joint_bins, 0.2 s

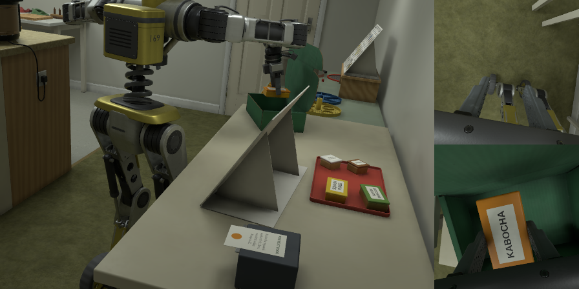R joints 87 36 -99 80 75 -80 96, 550 -234 128, 15 -18 -97, -75 -66 0, 57. L joints 44 75 -50 135 79 -84 56, 325 252 161, 11 -14 -98, 1 -99 14, 50. Torso joints 451. Base. Camera -1112 -975 542, 80 48 -36, 54 -83 10

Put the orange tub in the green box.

125 100 132 88 131 128 116 113 128 128 128 128 128 128 128 117 128 128 128 128
